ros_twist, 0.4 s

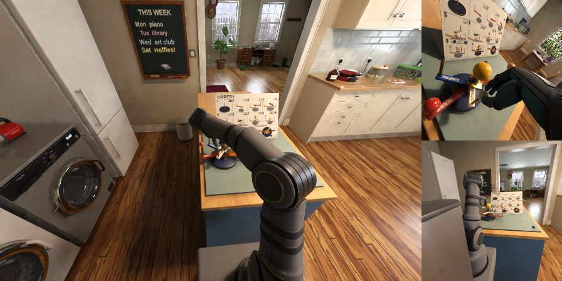R 523 70 1044, 13 5 -99, 39 -92 0, 12, tips 13 27 104, 20 51 105, 6 51 105. Base. Head -5 39. Camera 25 152 1479, 77 -7 -63, -9 -100 0

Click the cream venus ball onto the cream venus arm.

twist: {linear: {x: -0.001, y: -0.001, z: -0.021}, angular: {x: 0.00, y: 0.00, z: 0.00}}
gripper: {position: 0.003}
thumb: {thumb_x: 0.000, thumb_y: 0.015, thumb_z: -0.002}
index: {index_x: 0.000, index_y: -0.010, index_z: -0.002}
middle: {middle_x: 0.000, middle_y: -0.011, middle_z: -0.003}
cmd_vel: {linear: {x: 0.000, y: 0.000}, angular: {z: 0.000}}
head: {pan: 0.00, tilt: 0.00}
